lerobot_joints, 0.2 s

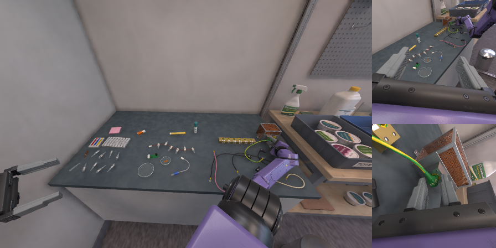R joints 1 30 -69 68 35 61 -156, 52 -909 47, 46 -84 -30, -15 -41 90, 29. L joints 125 37 45 91 48 -75 75, 506 32 328, -22 -96 -18, -91 26 -31, 94. Torso joints 776. Base. Camera 106 -67 658, 51 -61 -60, -76 -65 0
{"right_j1.pos": 0.7, "right_j2.pos": 30.1, "right_j3.pos": -69.4, "right_j4.pos": 67.6, "right_j5.pos": 35.2, "right_j6.pos": 61.5, "right_j7.pos": -155.6, "right_grip.pos": 30, "left_j1.pos": 125.2, "left_j2.pos": 37.0, "left_j3.pos": 44.7, "left_j4.pos": 90.6, "left_j5.pos": 48.2, "left_j6.pos": -75.1, "left_j7.pos": 75.3, "left_grip.pos": 100, "t1.pos": 775.8, "forward.pos": 0.0, "left.pos": 0.0, "turn_left.pos": 0.0}

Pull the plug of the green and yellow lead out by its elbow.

{"right_j1.pos": 3.4, "right_j2.pos": 31.2, "right_j3.pos": -66.7, "right_j4.pos": 66.3, "right_j5.pos": 35.0, "right_j6.pos": 63.0, "right_j7.pos": -148.6, "right_grip.pos": 26, "left_j1.pos": 125.2, "left_j2.pos": 37.0, "left_j3.pos": 44.7, "left_j4.pos": 90.6, "left_j5.pos": 48.2, "left_j6.pos": -75.0, "left_j7.pos": 75.3, "left_grip.pos": 100, "t1.pos": 775.8, "forward.pos": 0.0, "left.pos": 0.0, "turn_left.pos": 0.0}
